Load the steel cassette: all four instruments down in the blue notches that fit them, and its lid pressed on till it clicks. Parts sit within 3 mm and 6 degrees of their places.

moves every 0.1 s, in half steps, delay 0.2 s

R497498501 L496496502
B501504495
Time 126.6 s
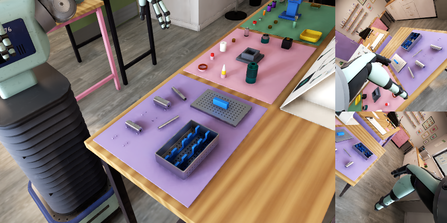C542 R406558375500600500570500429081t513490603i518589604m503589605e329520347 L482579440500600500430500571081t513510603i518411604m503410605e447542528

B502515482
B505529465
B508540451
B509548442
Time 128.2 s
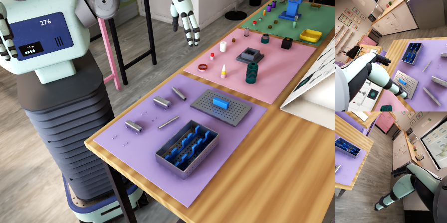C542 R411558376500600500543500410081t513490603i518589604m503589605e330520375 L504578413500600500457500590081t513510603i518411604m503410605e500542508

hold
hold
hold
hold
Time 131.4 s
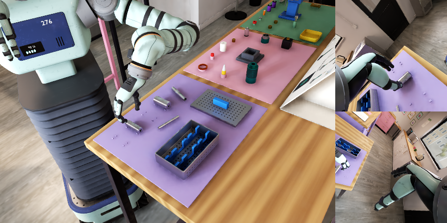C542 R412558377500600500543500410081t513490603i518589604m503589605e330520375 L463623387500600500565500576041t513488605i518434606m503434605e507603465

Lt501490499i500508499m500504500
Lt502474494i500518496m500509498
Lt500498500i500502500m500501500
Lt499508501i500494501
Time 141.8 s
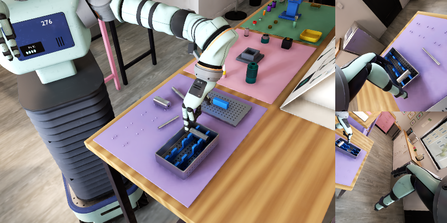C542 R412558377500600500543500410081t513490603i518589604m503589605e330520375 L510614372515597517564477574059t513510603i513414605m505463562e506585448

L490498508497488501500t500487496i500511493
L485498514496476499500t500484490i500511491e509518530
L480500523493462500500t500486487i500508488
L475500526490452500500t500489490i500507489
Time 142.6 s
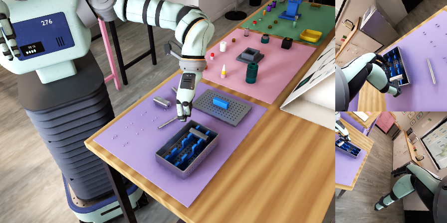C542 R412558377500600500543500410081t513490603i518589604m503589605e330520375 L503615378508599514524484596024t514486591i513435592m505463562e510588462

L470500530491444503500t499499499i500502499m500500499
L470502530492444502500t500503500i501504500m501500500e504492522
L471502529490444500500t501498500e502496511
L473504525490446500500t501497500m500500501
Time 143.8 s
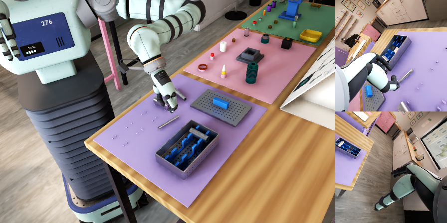C542 R412558377500600500543500410081t513490603i518589604m503589605e330520375 L489624391500600500439500580008t514476590i515447591m505464562e513587474

hold
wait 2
L500512500500498500500
L502528501
L499538502
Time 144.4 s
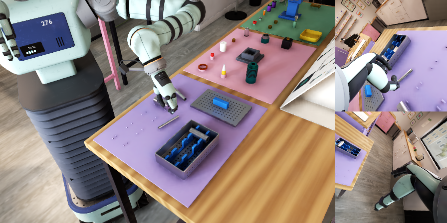C542 R412558377500600500543500410081t513490603i518589604m503589605e330520375 L489624391500600500439500580010t514477591i515444592m505464562e513587474

L499542502
L499536502
L497528501
L497518501
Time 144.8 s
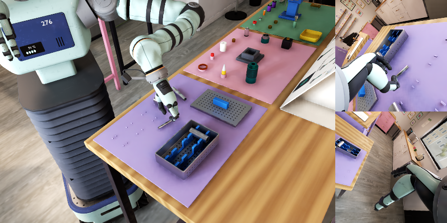C542 R412558377500600500543500410081t513490603i518589604m503589605e330520375 L489632391500600500439500579010t514477591i515444592m505464562e512592475

L497510501
hold
L499498502
hold
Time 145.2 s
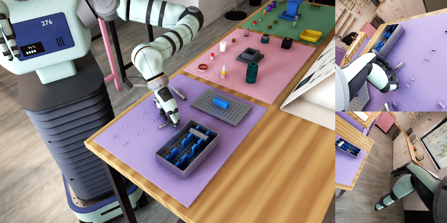C542 R412558377500600500543500410081t513490603i518589604m503589605e330520375 L490638391500600500439500579010t514477591i515444592m505464562e511595475

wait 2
L497500501t500495500i500505500
hold
L498500503
Li500505500
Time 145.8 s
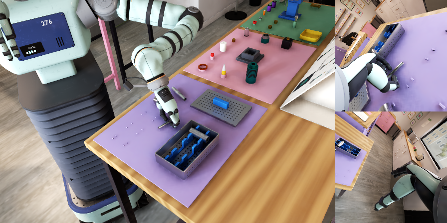C542 R412558377500600500543500410081t513490603i518589604m503589605e330520375 L490639391500600500439500579007t514475591i515446591m505464562e511596476

hold
Lt500499500i500505501
Lt500498500i500505501
Lt500497500
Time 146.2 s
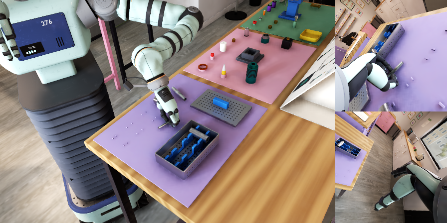C542 R412558377500600500543500410081t513490603i518589604m503589605e330520375 L490639391500600500439500579002t514472591i515451591m505464562e511596476

Lt500496500i501505500
Lt500499499i500502499
Lt501497497i501504497m500500498
L496500502m500500497
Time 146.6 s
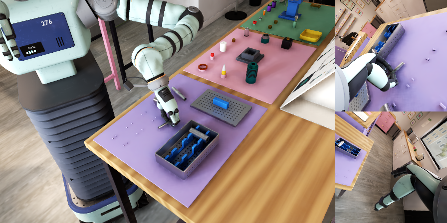C542 R412558377500600500543500410081t513490603i518589604m503589605e330520375 L490638391500600500439500579000t514470591i516453592m505464562e511595476

L497492501t501496498i501504498
L497484501m500500497
L497478501
L496472502m500500497
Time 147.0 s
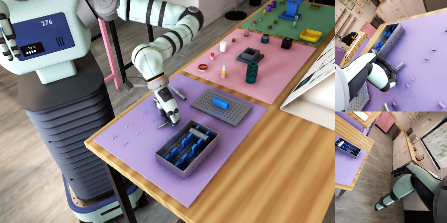C542 R412558377500600500543500410081t513490603i518589604m503589605e330520375 L490638391500600500439500579000t515470590i516454591m505463560e511595476

L497456501
L498440499
L502426494m500500498
L505420489502504501500
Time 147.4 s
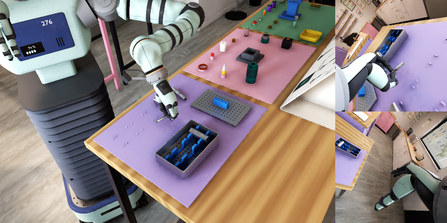C542 R412558377500600500543500410081t513490603i518589604m503589605e330520375 L490630391500600500439500579000t515470590i516454591m505463556e512592475

L510442482506526499500
L512470475510548500500
L517486468512558501500
L520492463512562501500e492524476
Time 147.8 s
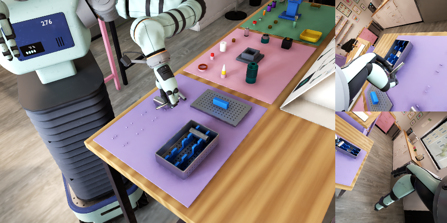C542 R412558377500600500543500410081t513490603i518589604m503589605e330520375 L492617388501600503450498587000t515470590i516454591m505463555e513584473

L523496460510562500500
L523498460510562500500
L523498460511562498500
L520496460511562498500
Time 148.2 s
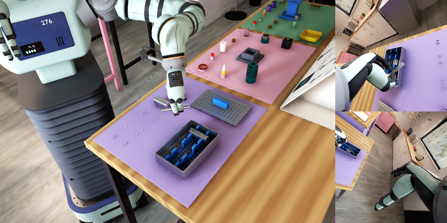C542 R412558377500600500543500410081t513490603i518589604m503589605e330519375 L496616380503599511489490599000t515470590i516454591m505463555e512588468

L519500462511560498500
L518502466509560497500
L514506473508554498500
L510514478508544498500
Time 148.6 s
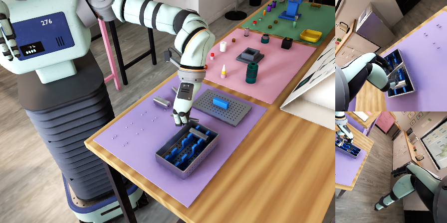C542 R412558377500600500543500410081t513490603i518589604m503589605e330519375 L502617371509598517536481591000t515470590i516454591m505463555e508589454

L508532484504526498500
L505544489
L501536496
L500522500
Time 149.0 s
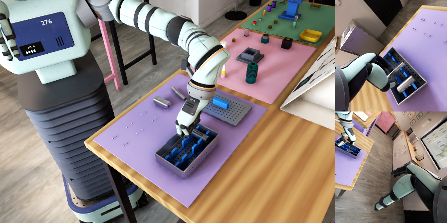C542 R412558376500600500543500410081t513490603i518589604m503589605e330519375 L505623366515597519564476573000t515470590i516454591m505463555e502589443

L499510502
hold
hold
hold
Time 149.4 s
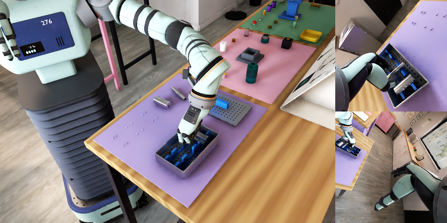C542 R412558377500600500543500410081t513490603i518589604m503589605e330519375 L506628365516597519563476574000t515470590i516454591m505463555e501592442

hold
L498508503498498499500
L497518505498496499500
L497518505
L498512503500498500500
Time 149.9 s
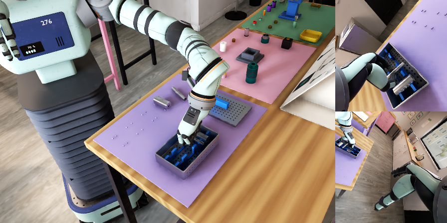C542 R412558377500600500543500410081t513490603i518589604m503589605e330519375 L506630365516597518562476575000t515470590i516454591m505463555e501593443

hold
hold
hold
L497496501t500498499i500502499
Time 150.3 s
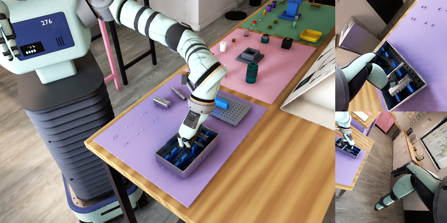C542 R412558377500600500543500410081t513490603i518589604m503589605e330519375 L506632366516597518561476575000t515470590i516454591m505463555e501595444

Lt499500500i500501500
Lt500501500i500499500
Lt500502500i500498500
Lt501502500i500497500
L496494502t500503500i500497500
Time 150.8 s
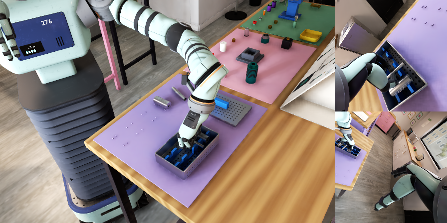C542 R412558377500600500543500410081t513490603i518589604m503589605e330519375 L506632365516597518561476575000t515471590i516453592m505463555e501595444

L498482503t500502500
L499470504t499500500i500497500m500500504
L499454504499500502500t500499500i499498500m500500505
L499440502495500504500m500500505
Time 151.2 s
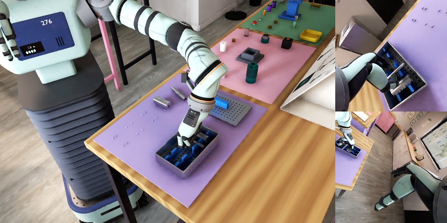C542 R412558377500600500543500410081t513490603i518589604m503589605e330519375 L506630366516597518561476575004t515474590i516450591m505463555e501594444

L499436502493500507500m500500504
L496442502492500509500m500500502
L498458503494500505500m500500502
L499472502495500504500
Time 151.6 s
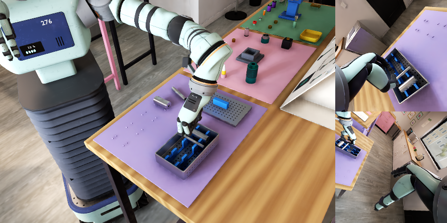C542 R412558377500600500543500410081t513490603i518589604m503589605e330519375 L506618366512598514562482576004t515473590i515448592m505464561e503589444

hold
L497494501
hold
hold
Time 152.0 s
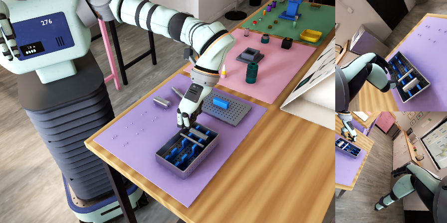C542 R412558377500600500543500410081t513490603i518589604m503589605e330519375 L506614366509599511562486577004t515473590i515448592m505464562e504587445

hold
Lt500503504i499496505m500500504
Lt500513511i498485512m499496519
Lt500524514i499472513m498477537
Lt499531510i501469507m497456538
Lt499526503i503481502m498455524
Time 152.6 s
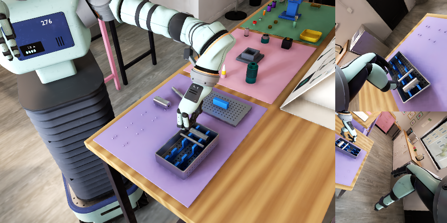C542 R412558377500600500543500410081t513490603i518589604m503589605e330519375 L506614366509599511562486577016t515480598i513439601m505463574e504587445

Lt498516499i504490499m500469508
Lm501483500
hold
hold
